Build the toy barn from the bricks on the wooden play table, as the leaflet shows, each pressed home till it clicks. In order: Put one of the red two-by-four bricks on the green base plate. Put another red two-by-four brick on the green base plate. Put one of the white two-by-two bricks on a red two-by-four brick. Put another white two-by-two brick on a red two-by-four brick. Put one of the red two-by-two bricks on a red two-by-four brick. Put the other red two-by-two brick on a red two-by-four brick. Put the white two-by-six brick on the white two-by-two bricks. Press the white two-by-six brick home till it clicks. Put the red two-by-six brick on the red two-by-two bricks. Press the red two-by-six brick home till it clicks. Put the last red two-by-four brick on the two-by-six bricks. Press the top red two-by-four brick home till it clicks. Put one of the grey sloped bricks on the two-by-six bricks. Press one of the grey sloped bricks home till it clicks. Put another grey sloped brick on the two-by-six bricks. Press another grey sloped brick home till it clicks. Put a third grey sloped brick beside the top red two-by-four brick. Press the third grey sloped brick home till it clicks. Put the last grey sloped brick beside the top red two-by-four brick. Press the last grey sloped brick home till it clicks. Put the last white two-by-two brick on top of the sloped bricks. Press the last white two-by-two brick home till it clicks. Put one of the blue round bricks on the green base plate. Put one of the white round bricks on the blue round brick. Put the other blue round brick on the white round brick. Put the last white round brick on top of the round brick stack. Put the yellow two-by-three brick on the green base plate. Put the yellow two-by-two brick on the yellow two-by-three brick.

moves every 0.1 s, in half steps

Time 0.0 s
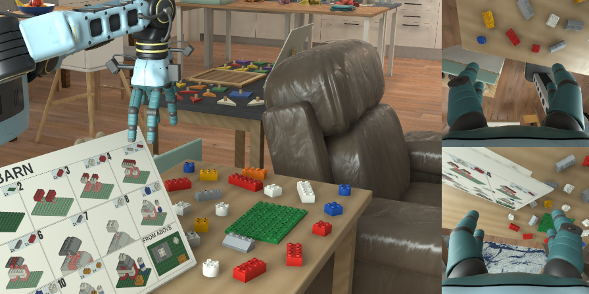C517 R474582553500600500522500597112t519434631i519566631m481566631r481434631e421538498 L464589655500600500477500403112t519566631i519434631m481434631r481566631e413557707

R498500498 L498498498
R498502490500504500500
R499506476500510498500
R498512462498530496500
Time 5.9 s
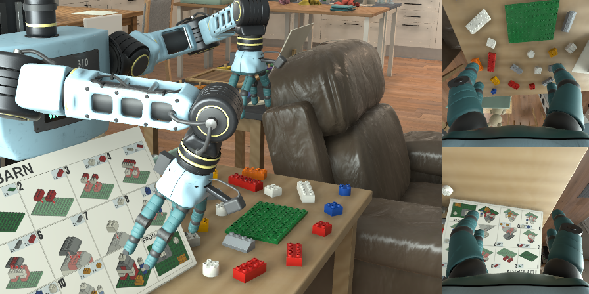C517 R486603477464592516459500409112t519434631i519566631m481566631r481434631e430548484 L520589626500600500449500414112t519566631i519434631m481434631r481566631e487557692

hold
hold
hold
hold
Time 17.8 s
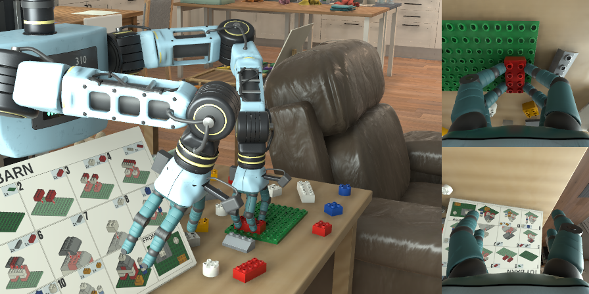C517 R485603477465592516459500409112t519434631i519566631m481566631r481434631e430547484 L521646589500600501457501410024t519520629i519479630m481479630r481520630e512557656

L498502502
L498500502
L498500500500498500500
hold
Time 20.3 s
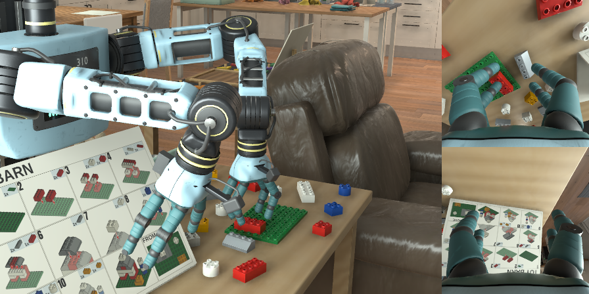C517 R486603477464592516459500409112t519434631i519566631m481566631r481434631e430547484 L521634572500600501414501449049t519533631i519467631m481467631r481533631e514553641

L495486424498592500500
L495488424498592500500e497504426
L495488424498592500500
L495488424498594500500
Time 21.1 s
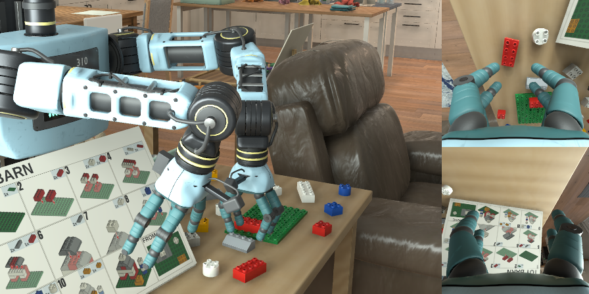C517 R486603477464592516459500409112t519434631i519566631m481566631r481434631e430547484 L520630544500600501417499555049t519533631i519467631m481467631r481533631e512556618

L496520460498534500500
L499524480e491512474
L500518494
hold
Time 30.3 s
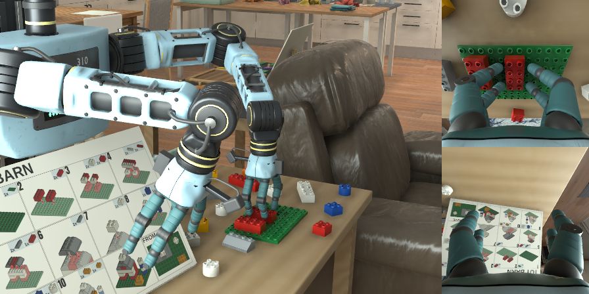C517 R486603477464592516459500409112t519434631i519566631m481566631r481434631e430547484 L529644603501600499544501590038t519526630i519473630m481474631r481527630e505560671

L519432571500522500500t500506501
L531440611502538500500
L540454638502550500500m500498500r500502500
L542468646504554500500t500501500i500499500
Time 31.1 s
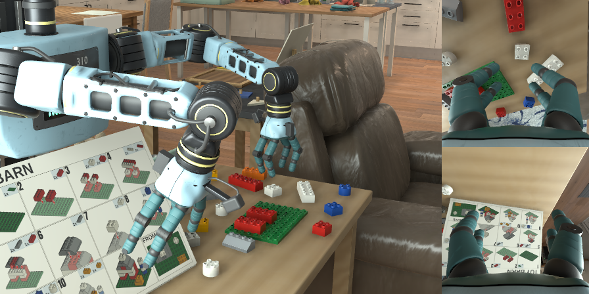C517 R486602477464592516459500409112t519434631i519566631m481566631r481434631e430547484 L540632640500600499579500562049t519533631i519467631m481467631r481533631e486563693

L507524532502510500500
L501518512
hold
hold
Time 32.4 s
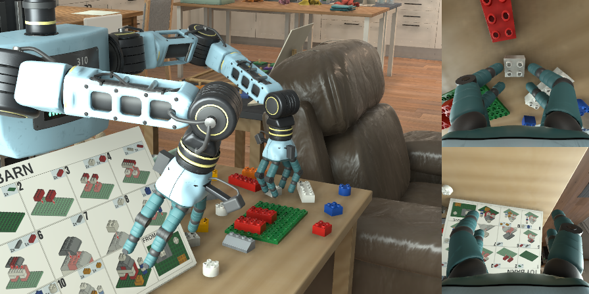C517 R486603477464592516459500409112t519434631i519566631m481566631r481434631e430547484 L541647643500600500580500561038t519527631i519473630m481474631r481527630e488564691

L498502500t500485495i500524492m500524491r500476492
Lt500501500i500499500m500504500r500496500
Lt500503501r500499502
Lt500491498i500515495m500506498r500494498
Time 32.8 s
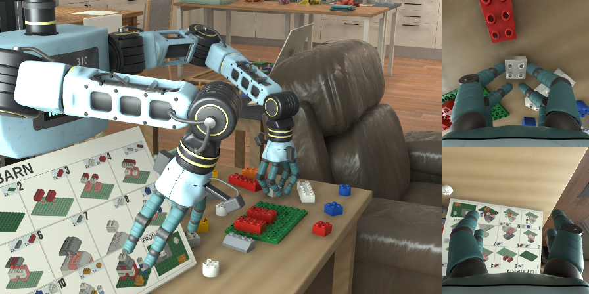C517 R486603477464592516459500409112t519434631i519566631m481566631r481434631e430547484 L541648643500600500579500561030t519524630i519477631m481486629r481514629e488564691

Lt500478491i500533484m500526485r500474486
L498494500t500469485i500543472m500537473r500463473
L498478498t500471486i500542474m500527480r500473480
L496460492500504500500m500526481
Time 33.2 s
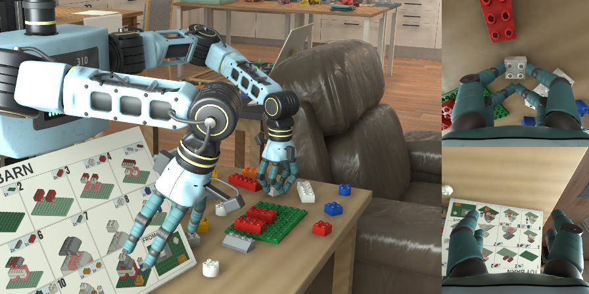C517 R486603477464592516459500409112t519434631i519566631m481566631r481434631e430547484 L541647643500600500579500561024t519521629i519480630m481496625r481505625e488564691

L486442461500516500500t500472487m500525482r500475482
L475436425500534500500t500473488i500541475m500525483r500475483
Re502502502 L463446384500558500500i500540476m500524484e548478460
L456464356500578500500t500474488r500476484
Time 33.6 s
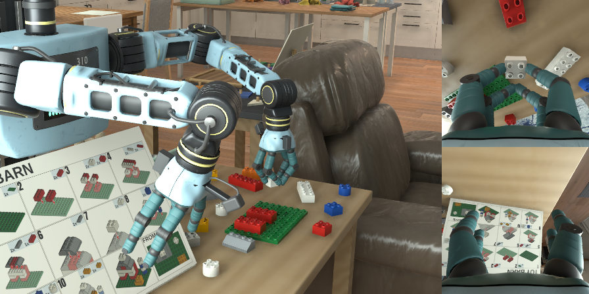C517 R486602477464592516459500409112t519434631i519566631m481566631r481434631e430547484 L538638632501600500588500547024t519521629i519480630m481496625r481505626e490563689

L451476342502590500500i500540477
L447482338500594500500t500474489i500539477m500523484r500477484
L447482338500596502500e579470383
L447484340498592502500t500475489i500538478m500522485r500477485e569472379
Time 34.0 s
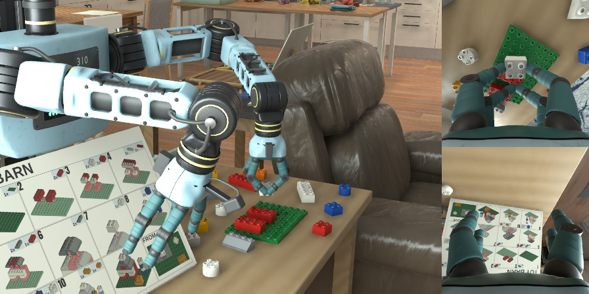C517 R486603477464592516459500409112t519434631i519566631m481566631r481434631e430547484 L530634606501600501600499496024t519521629i519480630m481496626r481506626e503557674

L452488354498578500500e557478378
L459498376498560500500e543490390
L471516417498536500500e527504419
L484530455e514510455
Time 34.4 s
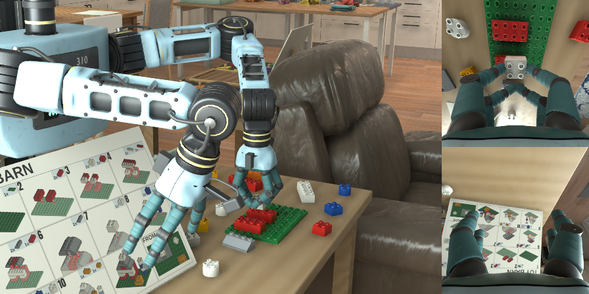C517 R486603477464592516459500409112t519434631i519566631m481566631r481434631e430547484 L524634585501600501591500459024t519521629i519480630m481496626r481506626e511554656

L493532484
L496522496
L498512500t500476490i500538479m500521486r500478486
hold
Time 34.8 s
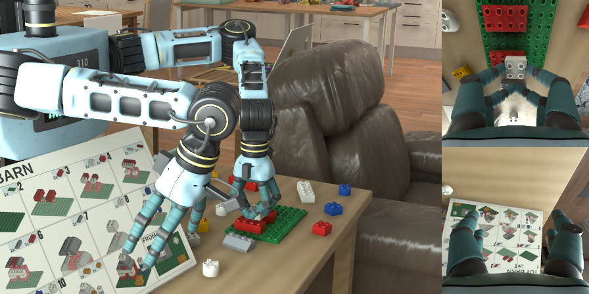C517 R486602477465592516459500409112t519434631i519566631m481566631r481434631e430547484 L523638582500600500590500457025t519521629i519480630m481496626r481506626e512556653

hold
hold
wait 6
L500500502500500502500
L500504504
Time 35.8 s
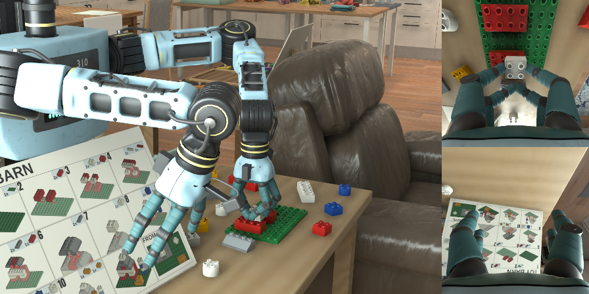C517 R486603477464592516459500409112t519434631i519566631m481566631r481434631e430547484 L523638582500600500590500457025t519521629i519480630m481496626r481506626e512556654

L500506504
L500506504
L500506502
L498506500
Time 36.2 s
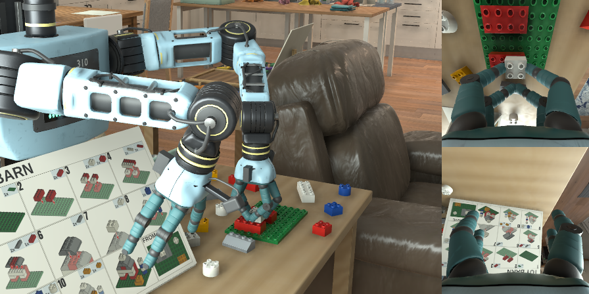C517 R486603477464592516459500409112t519434631i519566631m481566631r481434631e430547484 L523639583499600500590501457025t519521629i519480630m481496626r481506626e512557654

L498506500
L498506500
L498508500
L498510500
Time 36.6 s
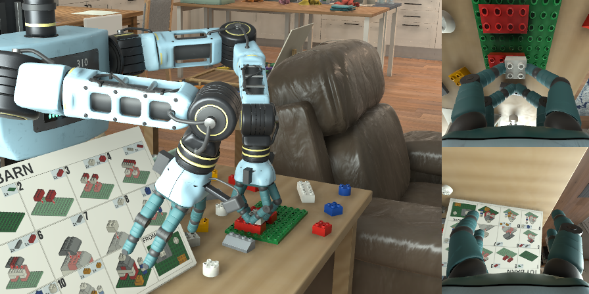C517 R486603477464592516459500409112t519434631i519566631m481566631r481434631e430547484 L523641583499600500590501457025t519521629i519480630m481496626r481506626e512557653

L498512502
L498514502
L498518502
L498516502
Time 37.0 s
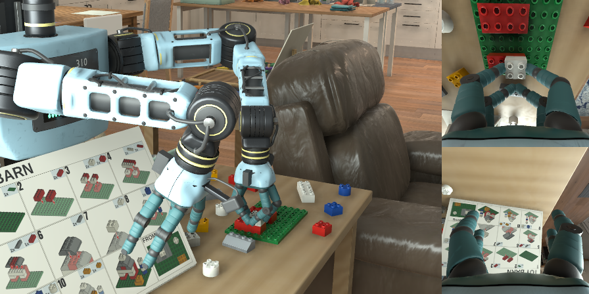C517 R486603477465592516459500409112t519434631i519566631m481566631r481434631e430547484 L523642583500600500590500457024t519521629i519480630m481496626r481506626e512558653

L498508502
L498502502
hold
hold
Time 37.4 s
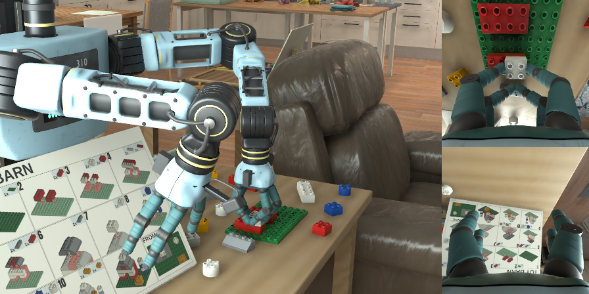C517 R486603477464592517459500409112t519434631i519566631m481566631r481434631e430548484 L523642583500600501590500457024t519521629i519480630m481496626r481506626e512558653

L498502502
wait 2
Lt500488496i500521492m500511494r500488494
Lt500501500i500501500m500499500r500499500
Lt500502500i500498500m500498500r500502500
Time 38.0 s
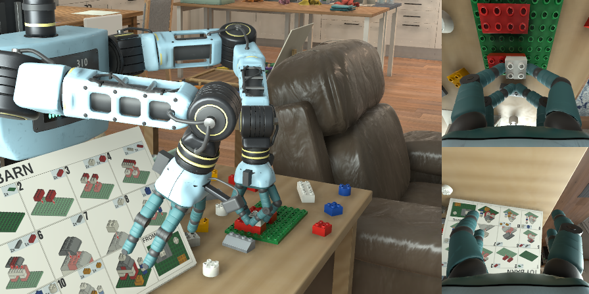C517 R486603477464592516459500409112t519434631i519566631m481566631r481434631e430547484 L523642583500600500590500457027t519523630i519479630m481494626r481507627e512558653

Lt500503500i500496500m500496500r500504500
Lt500506501i500493500m500487502r500513502
Lt500508501i500491501m500484504r500516503
L498500500t500504501i500491501m500485504r500515503
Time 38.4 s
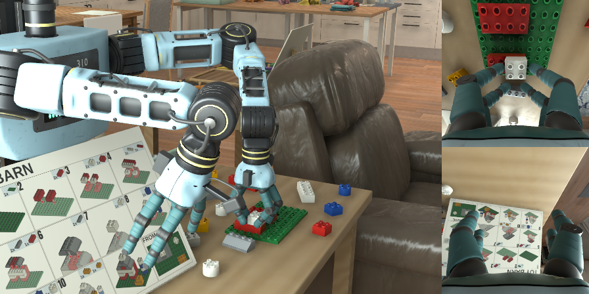C517 R486603477464592516459500409112t519434631i519566631m481566631r481434631e430547484 L523642583499600500590501457040t519530631i519473630m481481629r481519629e512558653

Lt500499500i500491501m500489502r500510502
L498488500t500498500i500499500m500493501r500506501
L498472500i500502500m500496501r500504501
L488446497496506502500t500505501i500498501m500493501r500507501
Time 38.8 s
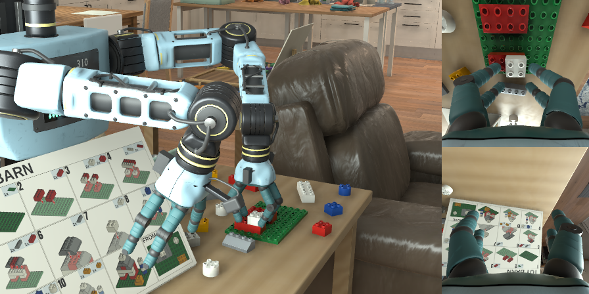C517 R486603477464592516459500409112t519434631i519566631m481566631r481434631e430547484 L523639583500600500590500457042t519528631i519470631m481473631r481527631e512558654

L472424493492516504500
L447422484486530509500t500504500i500497500m500495500r500505500
L423440477479544513500e491484520
L403464470477556519500
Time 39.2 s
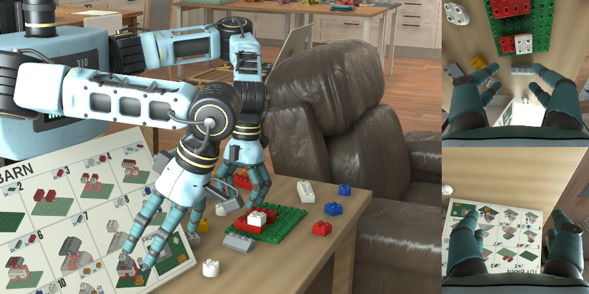C517 R486603477464592517459500409112t519434631i519566631m481566631r481434631e430547484 L514628580494599492581500442050t519533631i519467631m481467631r481533631e511555658

L393484466475562523500
L391494463475564527500
L391500463477562529500
L399506466481556527500
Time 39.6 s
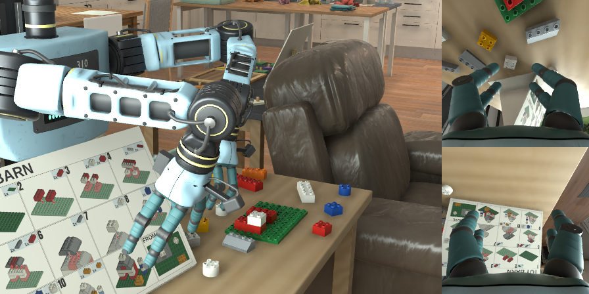C517 R486603477464592516459500409112t519434631i519566631m481566631r481434631e430548484 L496627573476596484555500417050t519533631i519467631m481467631r481533631e511556657

L413514470485544521500
L435522479491530516500
L460528488496516510500
L480526495e505506486
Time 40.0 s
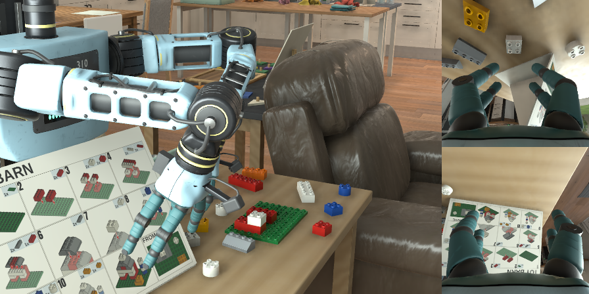C517 R486603477464592516459500409112t519434631i519566631m481566631r481434631e430548484 L487630570466593485541500409050t519533631i519467631m481467631r481533631e513560653

Le502502492
hold
hold
hold
hold
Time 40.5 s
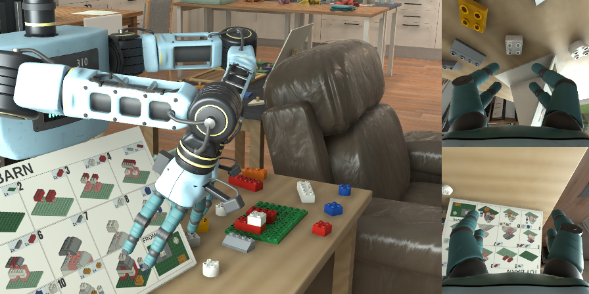C517 R486603477464592516459500409112t519434631i519566631m481566631r481434631e430547484 L486632570464592485540500409050t519533631i519467631m481467631r481533631e513560652

L498510504
L498524506
L498542506
L498554506
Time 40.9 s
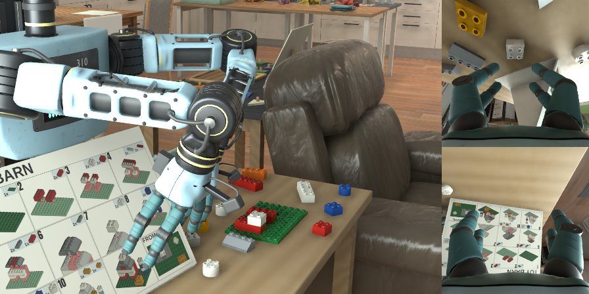C517 R486603477464592516459500409112t519434631i519566631m481566631r481434631e430547484 L486637570464592485540500409050t519533631i519467631m481467631r481533631e513562652

L498554504
L498548504t500496500i500504500m500504500r500496500
L500536502t500493499i500511498m500511498r500489498
L498526502t500496500i500504500m500504500r500496500
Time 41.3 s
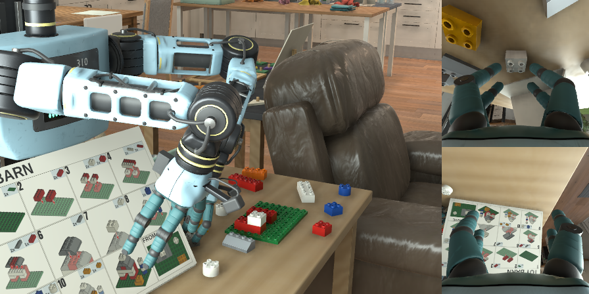C517 R486603477464592516459500409112t519434631i519566631m481566631r481434631e430547484 L486644571464592485540501408040t519529631i519472630m481473630r481527630e513566650

L500514500t500488500i500511500m500511500r500489500
Lt500493501i500506501m500505501r500495501
L498502500t500489497i500518495m500517495r500483495
Lt500479491i500533484m500533484r500468485
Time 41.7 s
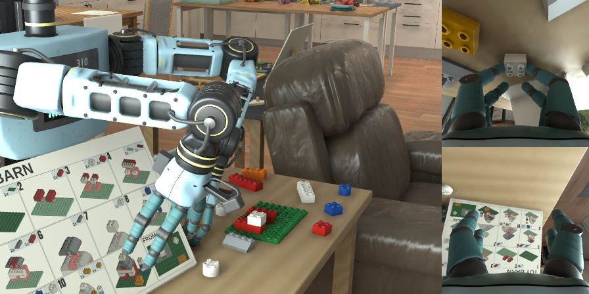C517 R486603477464592516459500409112t519434631i519566631m481566631r481434631e430547484 L486646571464592485540500409027t519522631i519478631m481481630r481519630e513566650

Lt500470484i500544472m500541473r500459473
L498496502t500471485m500529480r500471480
L498482502t500471486i500543473m500525483r500475483
L502462502t500473487i500543474m500524484r500476484e500480508
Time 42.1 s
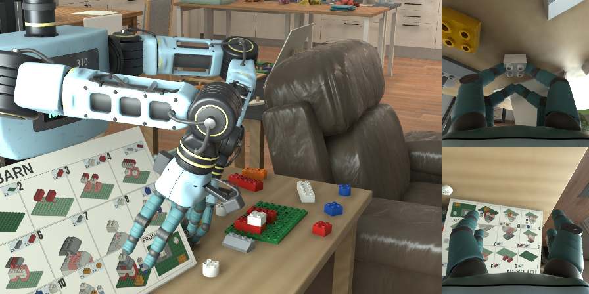C517 R486603477464592516459500409112t519434631i519566631m481566631r481434631e430547484 L486644571464592484540500409024t519520630i519479630m481495625r481505625e513566650

Re504500504 L516432511500490500500i500542475m500523485r500477485e495466528
L535412523500480500500t500474488i500541476m500522486r500477486
L568422545500464500500i500540477m500521486r500478486
L599446564500450500500t500476489i500539478m500520487r500479487
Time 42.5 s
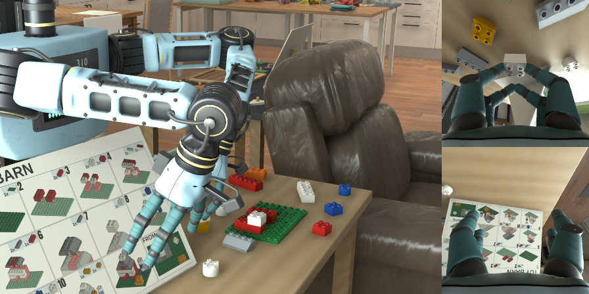C517 R486603477464592517459501409112t519434631i519566631m481566631r481434631e430547484 L493632575467592480552500415024t519520630i519479630m481495625r481505626e511561658

L623472577500440500500t500476490i500539479r500480487
L631490584500436500500i500538480m500519488
L633498586500436500500t500477490r500481488
Re504502504 L629502581500440500500i500537480e462502558
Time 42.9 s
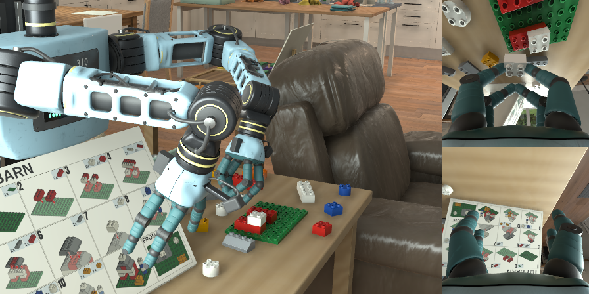C517 R486603477464592516459500409112t519434631i519566631m481566631r481434631e430547484 L515630588476592469579499439025t519520630i519479631m481495626r481505626e503561674

L613506573502450500500
L594514560502462500500t500478491i500537481m500518489r500482489
L560526541
L531534521502488498500
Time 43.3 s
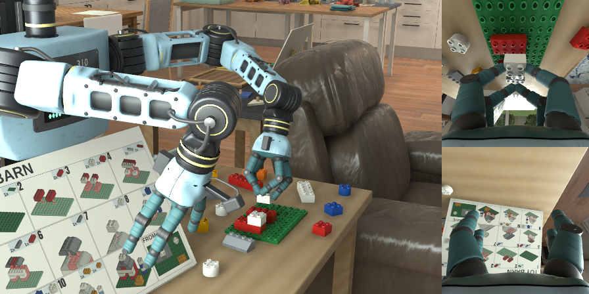C517 R486603477464592516459500409112t519434631i519566631m481566631r481434631e430547484 L530633597482592465590500456025t519520630i519479631m481495626r481505626e499562679

L512530508
L502520502i500536481
L500510502500500498500
L498504500
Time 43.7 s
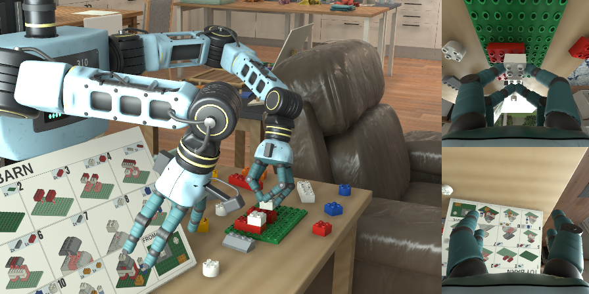C517 R486603477464592516459500409112t519434631i519566631m481566631r481434631e430547484 L531636598483592465590500457025t519520630i519479631m481495626r481505626e500563679

Lm500517490r500483490
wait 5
Lt500479492
hold
L498500500500502502500
